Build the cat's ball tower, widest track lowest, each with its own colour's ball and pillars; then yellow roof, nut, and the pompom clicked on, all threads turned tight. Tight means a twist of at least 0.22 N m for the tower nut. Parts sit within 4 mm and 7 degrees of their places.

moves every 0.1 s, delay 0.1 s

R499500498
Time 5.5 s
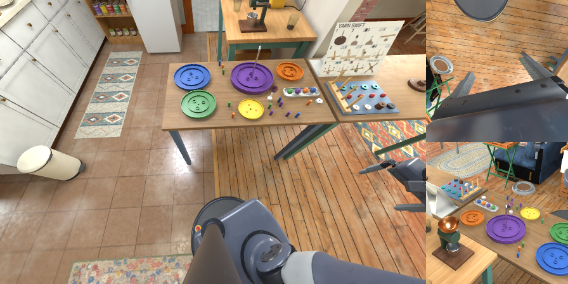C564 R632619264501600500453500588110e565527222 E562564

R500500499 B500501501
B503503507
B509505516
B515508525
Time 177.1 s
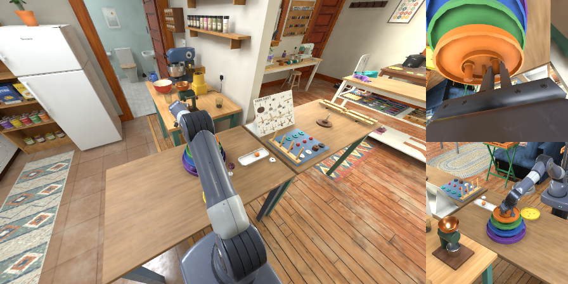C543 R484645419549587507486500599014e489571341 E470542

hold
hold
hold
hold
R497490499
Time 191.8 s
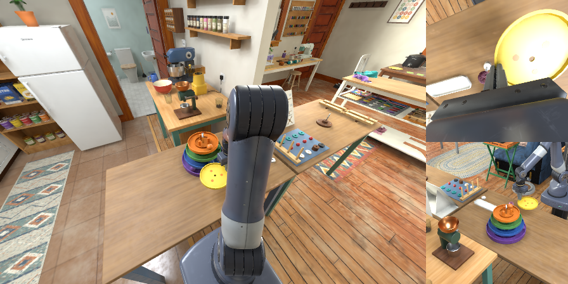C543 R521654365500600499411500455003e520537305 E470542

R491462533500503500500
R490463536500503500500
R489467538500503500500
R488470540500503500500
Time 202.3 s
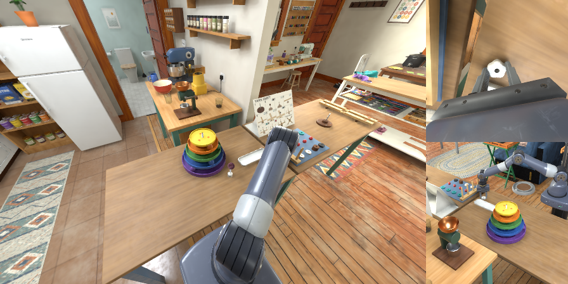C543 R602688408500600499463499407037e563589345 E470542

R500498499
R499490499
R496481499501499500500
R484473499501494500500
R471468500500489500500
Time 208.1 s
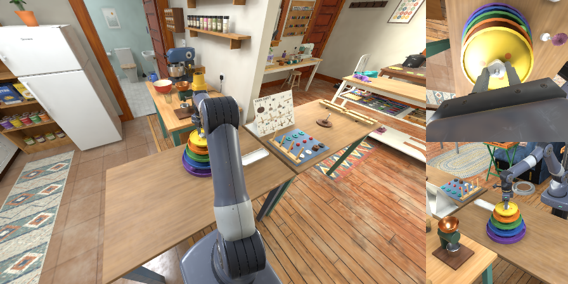C543 R487636411500600500579500439037e505555332 E470542

R500501499500555499500
R501501499500556499500
R501501499500557499500
R501501499499556499500
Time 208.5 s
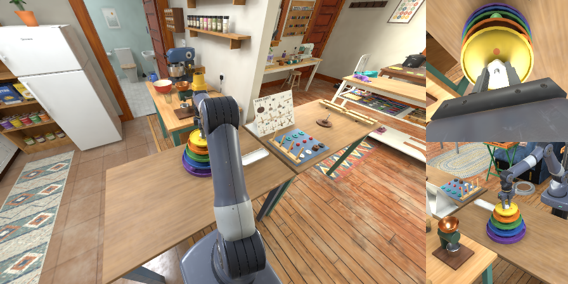C543 R486636411500600500510500401037e505555332 E470542

R500501499499556499500
R500501499499556499500
R500501499499557499500
R500501499499556499500
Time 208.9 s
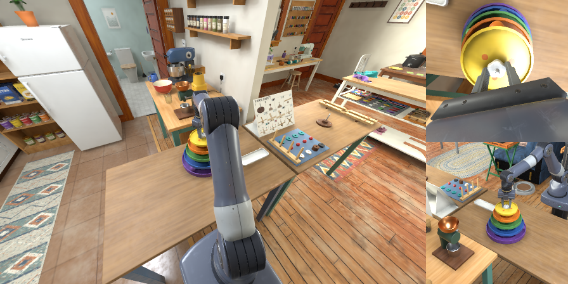C543 R486636411500600501433500425037e505555332 E470542

R500501499499556500500
R500501499499557500500
R500501499499556500500
R500501499499557500500
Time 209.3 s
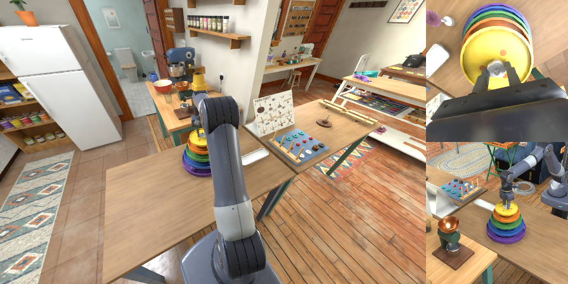C543 R486636411500600501400500499037e505555332 E470542

R500501499499557500500
R500501499499556500500
R500501499499557500500
R500501499499556500500
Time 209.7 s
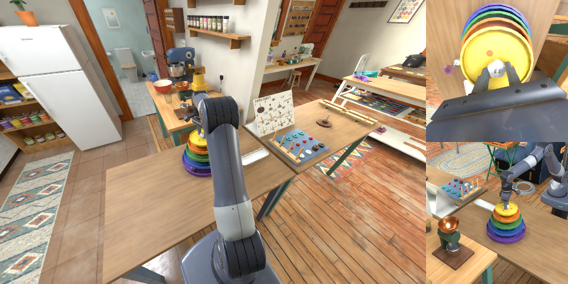C543 R486636411500600501432500574037e505555332 E470542

R500501499499556500500
R500501499499556501500
R500501499499557501500
R500501499499557500500
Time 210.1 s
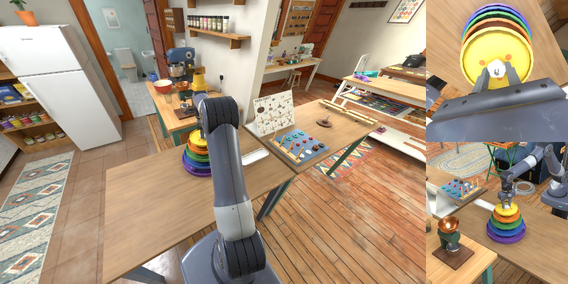C543 R487636411500600501508499600037e505555332 E470542

R500501499499557500500
R500501499500556500500
R500501499500546500500
R500501499499534501500
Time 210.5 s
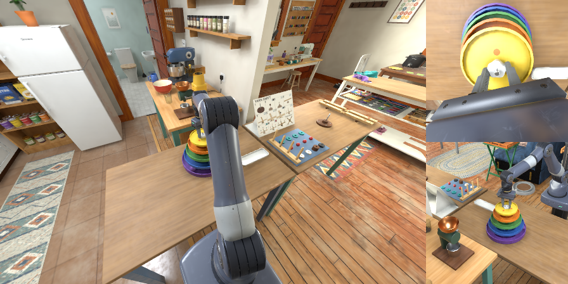C543 R486636411501600501578499562037e505555332 E470542

R500501499500519501500
R500501499500507500500
hold
hold
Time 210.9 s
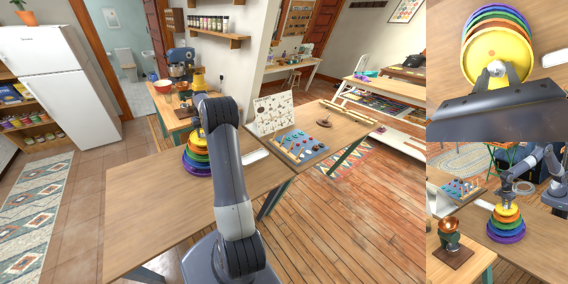C543 R486636411500600500590499543037e505555332 E470542

R500501499500500501512
hold
hold
hold
R501498499500498500500
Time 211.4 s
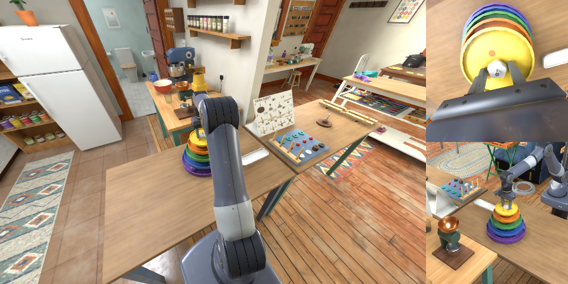C543 R486637411500600500590500543049e505555332 E470542

R501498499500487500500
R500498499500474500500
R500499499500459500500
R500500499500448500500
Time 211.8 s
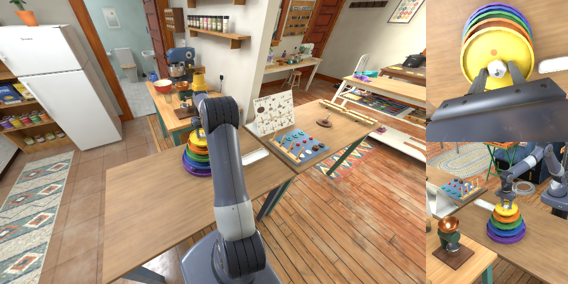C543 R486636411500600500581500559049e505555332 E470542

R501500499500443500500
R501499499500441501500
R501499499500442501500
R500499500500442501500
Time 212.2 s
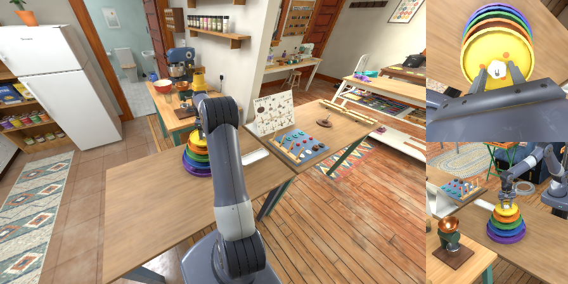C543 R486637411500600500512500599049e505555332 E470542

R500499499500442500500
R501499499500443500500
R501499499500443501500
R501500499500442501500
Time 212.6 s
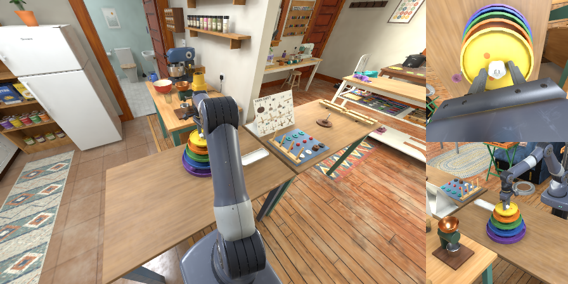C543 R486636411500600500432500574049e505555332 E470542

R500500499500442501500
R500499499501442500500
R500499499501442500500
R501499499500442500500
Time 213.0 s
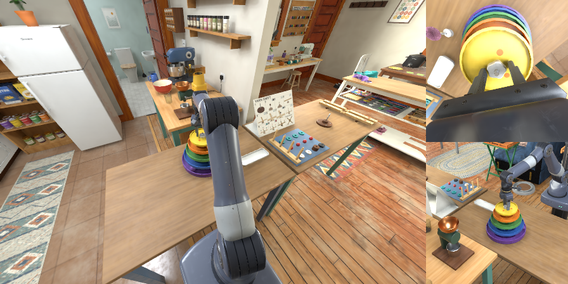C543 R486637411500600500400500496049e505555332 E470542

R501499499500443501500
R501499499500442501500
R501499499500443500500
R501500499500442500500
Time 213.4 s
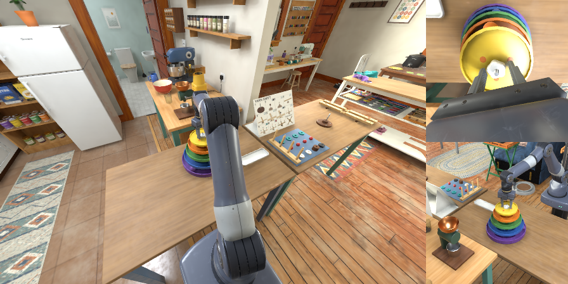C543 R486636411500600500438500422049e505555332 E470542

R500500499500441500500
R500499499500443501500
R500499499500442501500
R501499499501442501500
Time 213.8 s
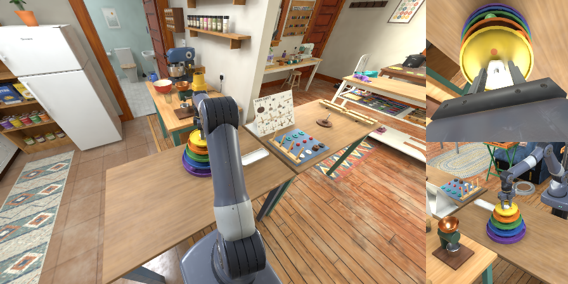C543 R486637410500600499519499402049e505555332 E470542

R501499499501443500500
R501499500501443500500
R500499500500452500500
R501499499500465500460
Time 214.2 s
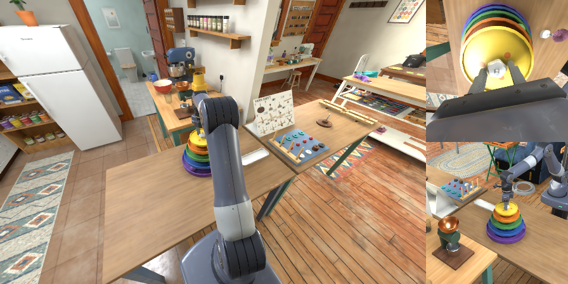C543 R486637411500600500586500450049e505555332 E470542

R501500499500481500460
R501500499500493501460
R500500499500499501490
R500500499500502500490
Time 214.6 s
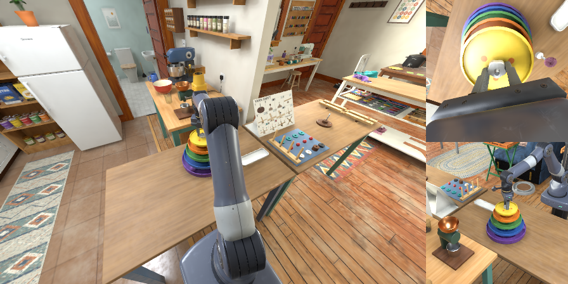C543 R487637411500600500598500481038e505555332 E470542

R500500499500514500490
R500500499500527500500
R500500499500541500500
R500500499500552500500
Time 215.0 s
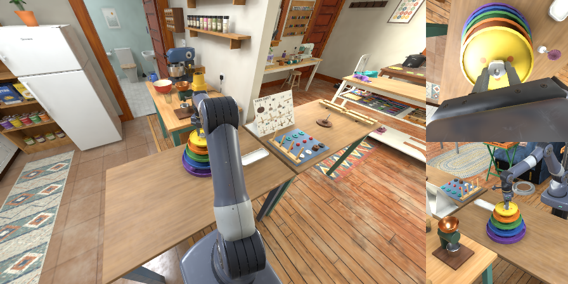C543 R486637411500600500593500462037e505555332 E470542

R500500499500557500500
R501500499500558500500
R501500499500558499500
R501500499500558499500
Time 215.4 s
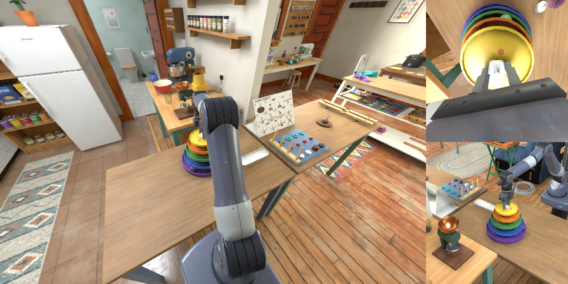C543 R486637411500600500536500407037e505555332 E470542

R500500499500557499500
R500500499499557499500
R500500498499558499500
R500500498499558499500
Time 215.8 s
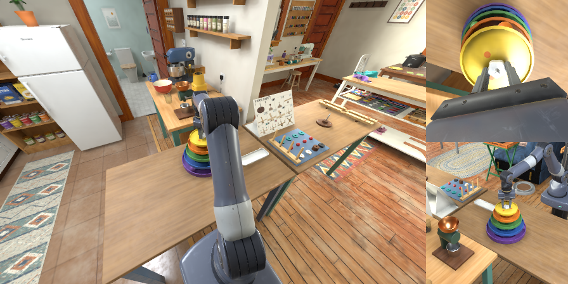C543 R486637411500600500452500412037e505555332 E470542

R500500498499557500500
R500500498499557500500
R500500498499558499500
R500500498499557499500
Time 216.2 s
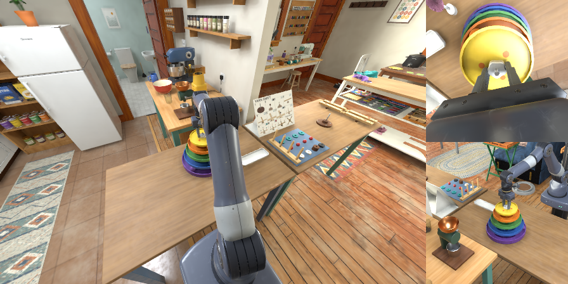C543 R486637411500600501402500479037e505555332 E470542

R500500498499558500500
R500500498499558500500
R500500498499558500500
R499500498499558500500
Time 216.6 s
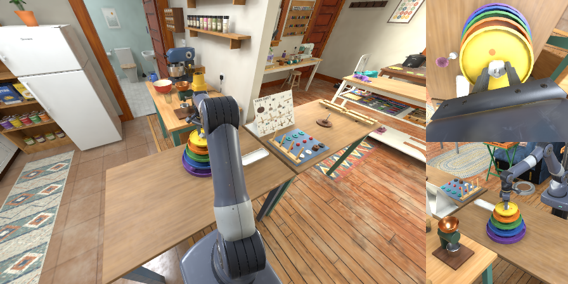C543 R487637411500600501420499561037e505555332 E470542

R499500498499558500500
R499500498498557500500
R499500499498558500500
R499500499499558500500
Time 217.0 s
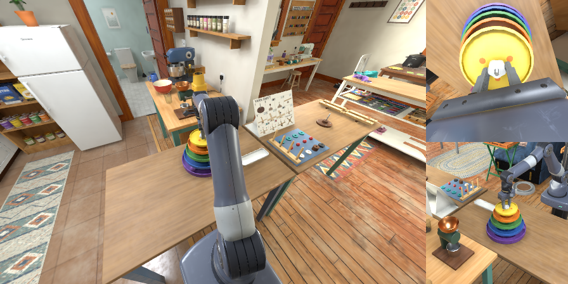C543 R487637411500600501494499600037e505555332 E470542

R499500499499559500500
R499500499499556501500
R499500499499548501500
R499500499499535501500
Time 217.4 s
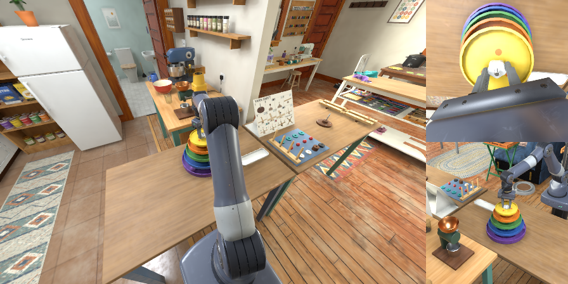C543 R487637411501600501572499570037e505555332 E470542

R500500499499520501500
hold
hold
hold
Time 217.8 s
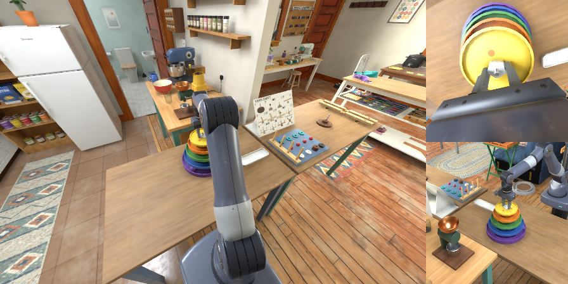C543 R487637411501600500591499542037e505555332 E470542

R500500499500500501511
hold
R500499500
hold
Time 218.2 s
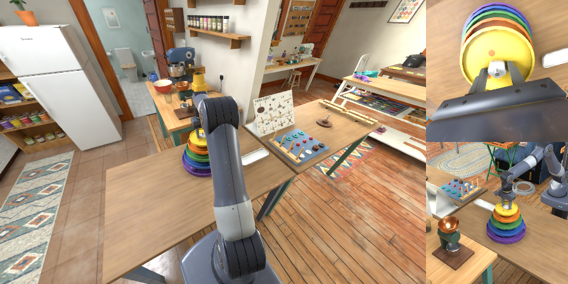C543 R486637410500600500591500542048e505555332 E470542

R500499499500493500500
R501499499500480500500
R501499499500465500500
R501499499500452500500
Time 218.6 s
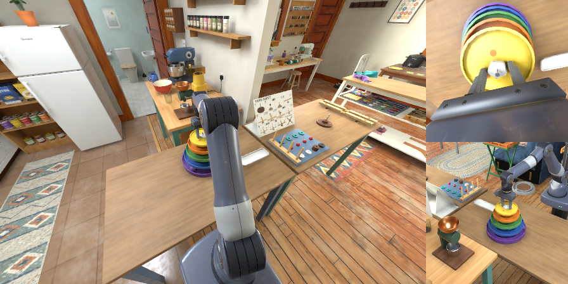C543 R486637411500600500584500554048e505555332 E470542

R500499499500445501500
R500499499500442501500
R501499499500442500500
R500499499500443500500
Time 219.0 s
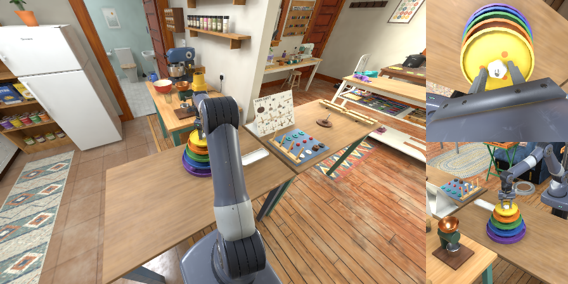C543 R486637411500600500522500598048e505555332 E470542

R500499499500442501500
R501500499500442501500
R501500499500443500500
R500499499500443500500
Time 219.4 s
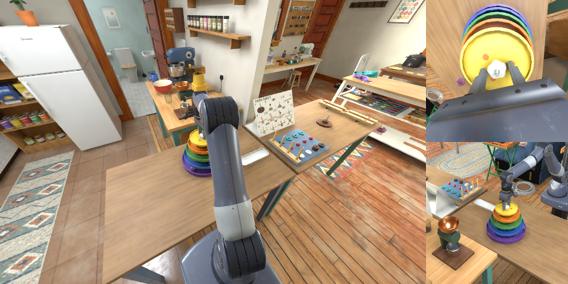C543 R486637411500600500440500580048e505555332 E470542

R500499499500442501500
R501499499500441501500
R501499499500443500500
R501499499501442500500
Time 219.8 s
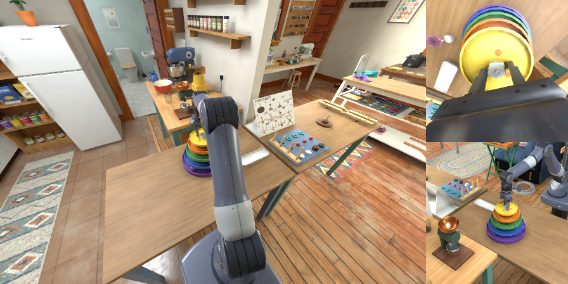C543 R486637411500600500400500507048e505555332 E470542

R500500499500442501500
R501499499500442501500
R501499500500443500500
R501499499500443500500
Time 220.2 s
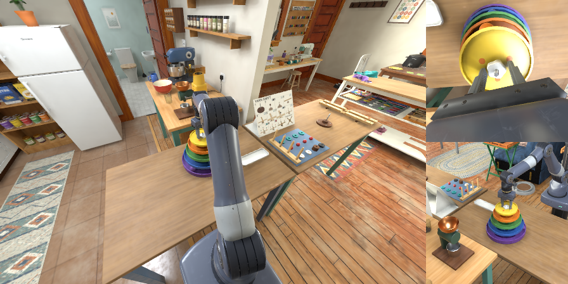C543 R486637411500600500430500429048e505555332 E470542

R500500499500441501500
R500500499500441501500
R501499499501442500500
R501499499501443500500
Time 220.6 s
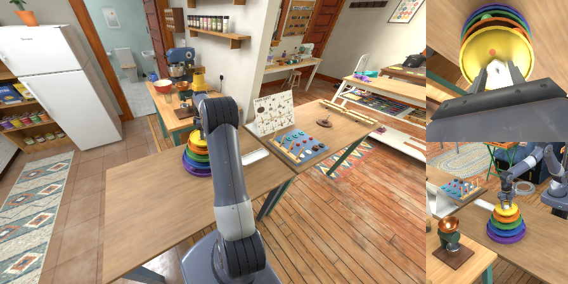C543 R486637411500600500509500400048e505555332 E470542

R501499499500442501500
R500499500500443501500
R500499499500449500500
R500499499500458500500
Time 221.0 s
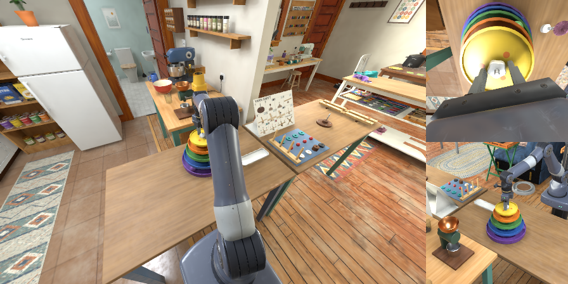C543 R486637411500600500581500441048e505555332 E470542

R501500499500472500460
R501500499500488500460
R501499499500497500460
R500499499501500501490
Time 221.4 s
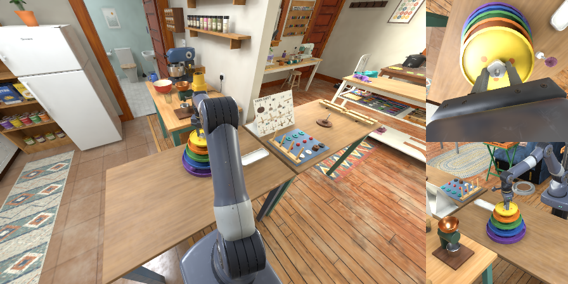C543 R486637411501600500598499481038e505555332 E470542

R500499499501500501490
R500499499500500500490
R500499499500508500500
R500499499500520500500
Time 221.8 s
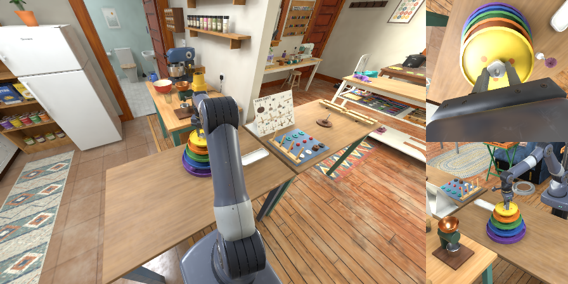C543 R486637411501600500598499481037e505555332 E470542

R500499499500535500500
R500499499500548500500
R500499499500554500500
R500499499500557500500
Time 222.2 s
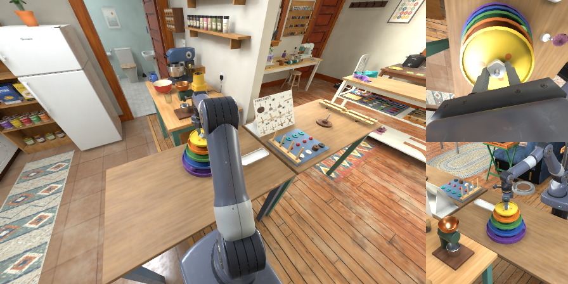C543 R486637411500600500578500438037e505555332 E470542

R500499499500557500500
R500499499500558499500
R500499499500559499500
R500499499499558499500
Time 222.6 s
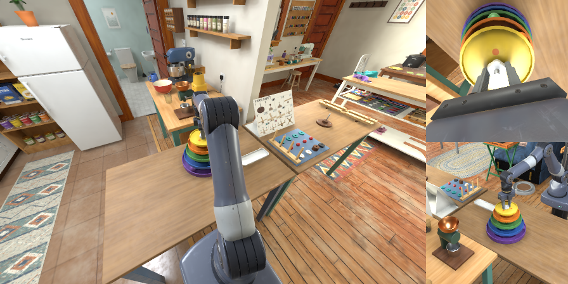C543 R486637411500600500504500400037e505555332 E470542

R500499499499557499500
R500499498499557499500
R500499498499557499500
R500499498499559499500
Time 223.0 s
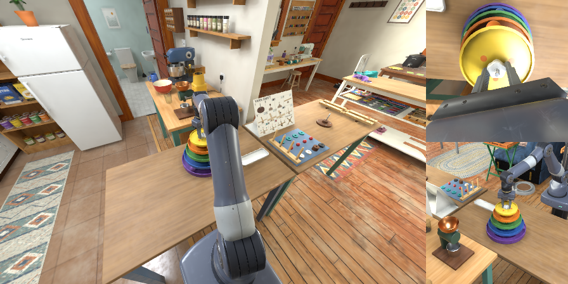C543 R486637411500600500428500431037e505555332 E470542

R500499498499558500500
R500499498499558500500
R500499498499558499500
R500499498499558500500
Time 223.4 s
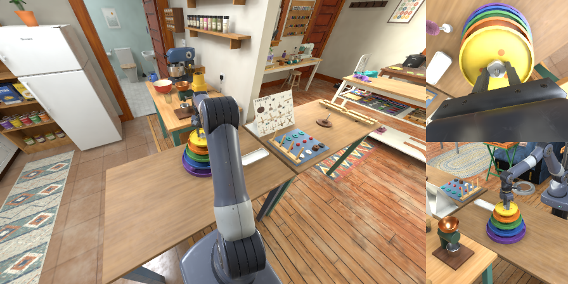C543 R486637411500600501401500511037e505555332 E470542

R500499498499558500500
R500499498499557500500
R499499498499558500500
R499499499499558500500
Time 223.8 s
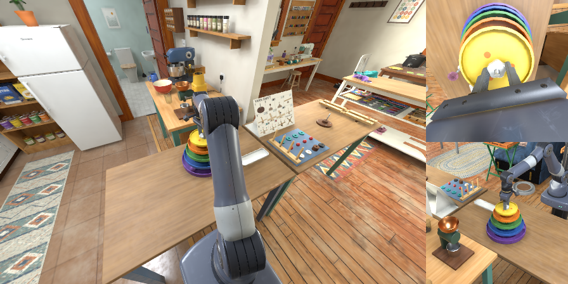C543 R487637411500600501444499583037e505555332 E470542

R499499499499558500500
R499499499499557500500
R499499499499557500500
R499499499499558501500
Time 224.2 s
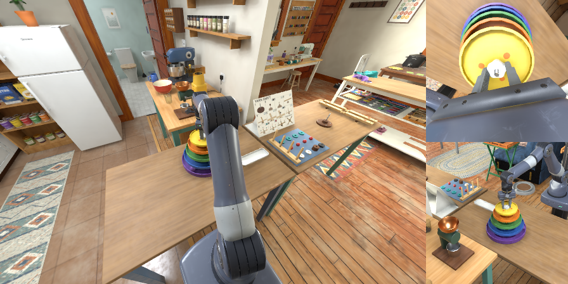C543 R487637411501600501526499597037e505555332 E470542

R500499499499552501500
R500499499499542501500
R500499499499528501500
R500499499499513501500
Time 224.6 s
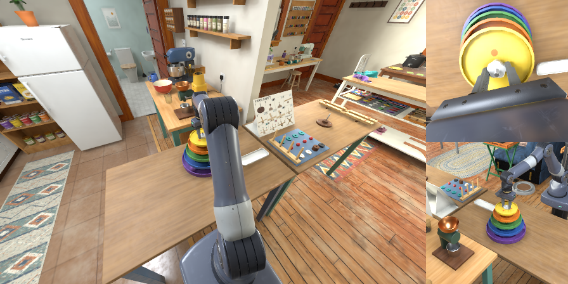C543 R487637411501600501585499553037e505555332 E470542

hold
hold
R500499499499500501511
hold
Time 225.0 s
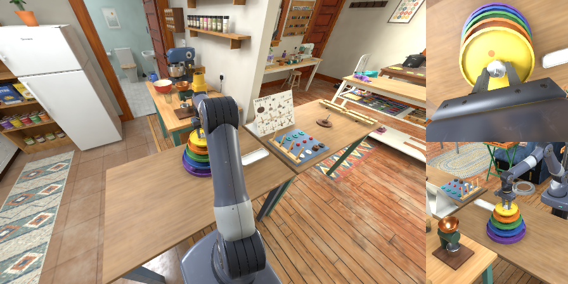C543 R487637411501600501591499542037e505555332 E470542

R500499499
hold
R501499499500497500500
R501499499500486500500
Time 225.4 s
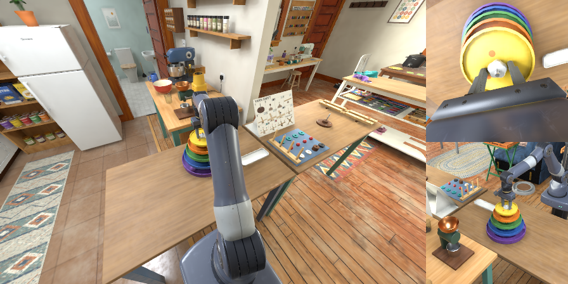C543 R486637411500600500591500542048e505555332 E470542

R500499499500473500500
R500500499500459501500
R501500499500448501500
R501499499500444500500
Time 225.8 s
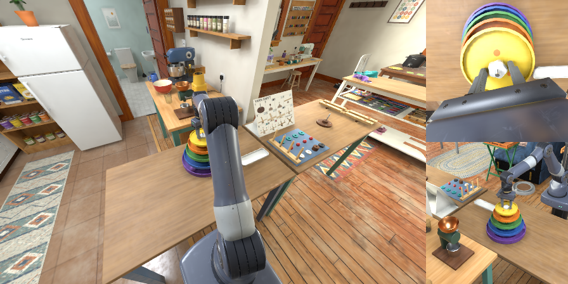C543 R486637411500600500568500573048e505555332 E470542

R500499499500443500500
R500499499500443501500
R501499499500442501500
R501499499501443501500
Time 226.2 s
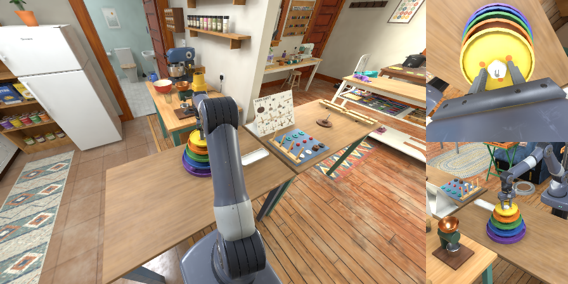C543 R486637411500600500490500599048e505555332 E470542

R500499499501442501500
R501499499500442500500
R501499500500442500500
R500500499500442500500
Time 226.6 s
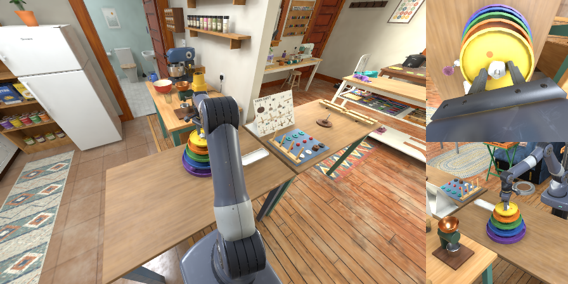C543 R486637411500600500418500557048e505555332 E470542

R500500499500442500500
R500499499500442501500
R501499499500442501500
R501499499500442500500
